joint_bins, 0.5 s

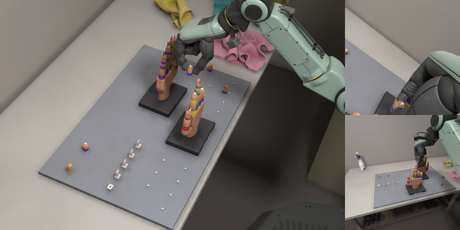R joints 5 3 127 -7 -93 9, 547 -46 229, 1 -1 -100, 96 -28 1, 1, tips 19 43 148, 21 72 150, 8 54 76, -13 51 67. Torso joints 660. Base. Camera 523 1120 1154, 3 -73 -69, -98 -14 10

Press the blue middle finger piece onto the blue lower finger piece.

121 108 135 126 141 134 0 128 128 128 128 128 128 128 128 128 128 128 128 128 128 128 128
